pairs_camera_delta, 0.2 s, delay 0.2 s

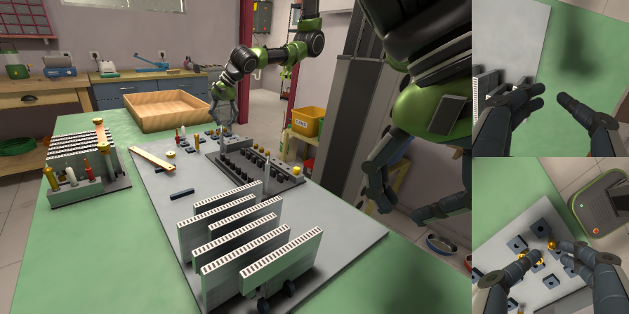R -46 -137 853, -2 88 47, 100 0 4, 25, tips 0 -21 145, 12 20 146, -12 21 146. L 201 57 260, -2 88 47, 66 36 -65, 16, tips 0 17 145, 12 -16 146, -12 -16 146. Base. Camera 348, 2 -88 -47

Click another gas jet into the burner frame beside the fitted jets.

R: position x=-1 y=+5 z=+4 rotation rx=+0.3 ry=-0.2 rz=+0.3 grip=-1 thumb thumb_x=+0 thumb_y=-1 thumb_z=+0 index index_x=+0 index_y=+0 index_z=+0 middle middle_x=+0 middle_y=+1 middle_z=+0 | L: position x=+0 y=+0 z=+0 grip=+1 thumb thumb_x=+0 thumb_y=+0 thumb_z=+0 index index_x=+0 index_y=+0 index_z=+0 middle middle_x=+0 middle_y=+0 middle_z=+0 | base forward=+0 left=+0 turn_left=+0.0
